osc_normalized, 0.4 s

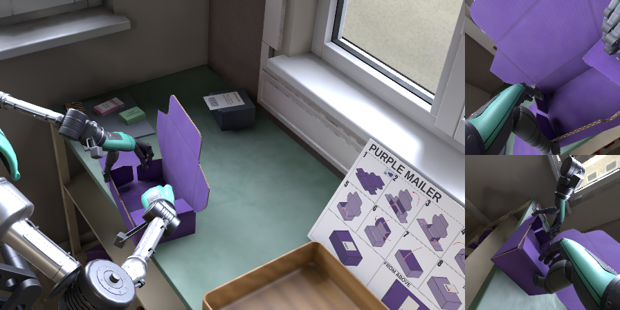R 462 -89 83, 43 21 -88, 7 96 26, 32, tips 15 26 125, 21 72 126, 4 73 126, -12 68 121, -27 69 109. L 470 123 71, 12 -1 -99, -99 6 -12, 96, tips 15 15 120, 21 -93 128, 4 -113 120, -12 -106 121, -28 -104 102. Base. Camera -32 -1057 1141, 45 64 -62, 83 -55 5

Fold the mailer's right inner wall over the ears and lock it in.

[0.000, 0.000, 0.000, 0.000, 0.000, 0.000, 0.37, 0.000, 0.000, 0.000, 0.000, 0.000, 0.000, 0.000, 0.000, 0.000, 0.000, 0.000, 0.000, 0.000, 0.000, 0.000, 0.004, -0.007, -0.001, -0.003, -0.010, 0.000, -0.45, -0.001, -0.097, 0.017, -0.001, 0.060, -0.006, -0.002, 0.060, 0.020, 0.001, 0.052, 0.000, 0.000, 0.037, 0.017, 0.000, 0.000, 0.000]
